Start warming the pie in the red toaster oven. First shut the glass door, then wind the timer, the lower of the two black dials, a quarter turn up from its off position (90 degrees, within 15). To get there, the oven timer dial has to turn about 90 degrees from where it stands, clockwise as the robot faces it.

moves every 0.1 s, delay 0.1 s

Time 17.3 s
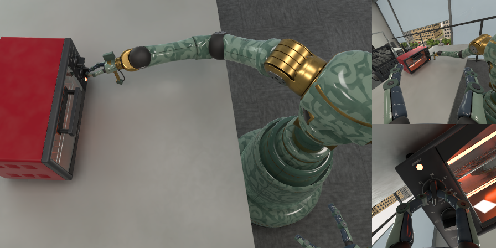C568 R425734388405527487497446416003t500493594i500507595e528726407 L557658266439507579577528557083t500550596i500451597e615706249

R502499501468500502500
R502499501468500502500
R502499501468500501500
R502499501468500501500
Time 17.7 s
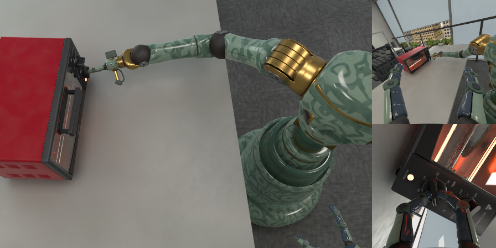C568 R425734388404515476498412452003t500493594i500507595e529726408 L557658266439507579577528557083t500550596i500451597e615706249

R502499501469500501500
R502499501472500501500
R502499500478500501500
R502499500485499501500
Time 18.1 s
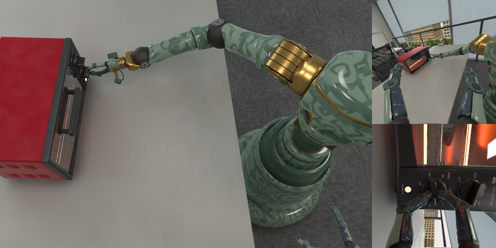C568 R425734388404501473500400497003t500493594i500507595e527718413 L557658266439507579577528557083t500550596i500451597e615706249

R502498501492499501500
hold
hold
hold
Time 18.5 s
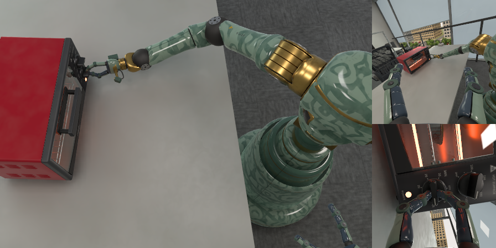C568 R425734388404496472501401511003t500493594i500507595e526716413 L557658266439507579577528557083t500550596i500451597e615706249

Rt500514493i500479488
R502498500t500501499i500498499
Rt500498500i500502500
Rt500497500i500504500
Rt500494500i500508500
Rt500492501i500508501
